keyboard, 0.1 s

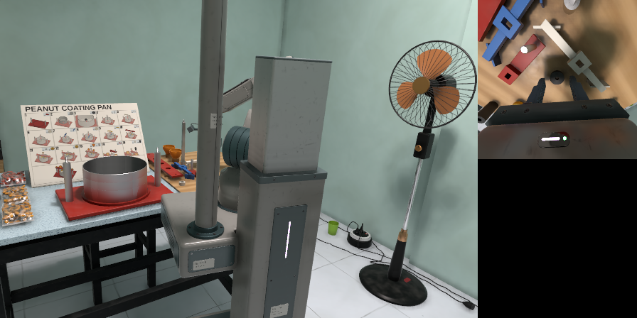R -94 449 1376, 0 100 0, 8 0 100, 48. Base. Camera 489, 2 29 96, 100 -7 0

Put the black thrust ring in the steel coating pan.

> f4
